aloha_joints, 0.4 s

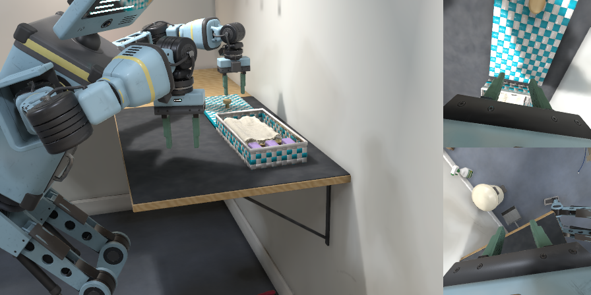R joints 139 67 -84 118 105 -105 -34, 430 -329 184, 1 0 -100, -100 5 -1, 53. L joints 141 62 -102 90 -81 93 -48, 540 415 121, -1 -1 -100, 97 25 -1, 51. Torso joints 307. Base. Camera 575 -1522 590, -4 94 -33, 100 3 -4
[2.458, 1.083, -1.787, 1.576, -1.421, 1.624, -0.832, 0.46, 2.422, 1.177, -1.460, 2.064, 1.831, -1.829, -0.594, 0.48, 0.307, 0.000, 0.000, 0.000]

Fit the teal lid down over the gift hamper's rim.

[2.439, 1.214, -1.762, 1.444, -1.474, 1.661, -1.089, 0.52, 2.421, 1.177, -1.461, 2.064, 1.830, -1.828, -0.595, 0.48, 0.307, 0.000, 0.000, 0.000]
